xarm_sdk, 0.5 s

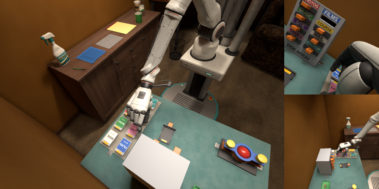R 712 -29 63, 38 19 -90, 88 22 42, 41, tips 21 24 177, 21 109 178, 9 62 106, -14 57 94, -31 56 85. Base. Camera 939 200 719, -46 -43 -78, -61 79 -7
arm.set_servo_cartesian([711.7, -29.1, 62.9, 155.1, -4.9, 106.3])
arm.set_gripper_position(254)
arm.move_thumb(21.4, 23.7, 176.6)
arm.move_index(21.1, 109.2, 178.2)
arm.move_middle(8.8, 62.2, 105.7)
arm.move_ring(-14.1, 56.8, 94.0)
arm.move_little(-30.6, 55.8, 84.9)
base.move(0.0, 0.0, 0.0)

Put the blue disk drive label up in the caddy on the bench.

arm.set_servo_cartesian([751.3, -45.2, 63.8, 157.0, 2.4, 128.9])
arm.set_gripper_position(252)
arm.move_thumb(21.4, 24.0, 176.5)
arm.move_index(20.8, 109.6, 178.2)
arm.move_middle(8.8, 62.3, 105.8)
arm.move_ring(-14.2, 56.8, 94.0)
arm.move_little(-30.3, 55.8, 85.0)
base.move(0.2, 0.1, 0.0)
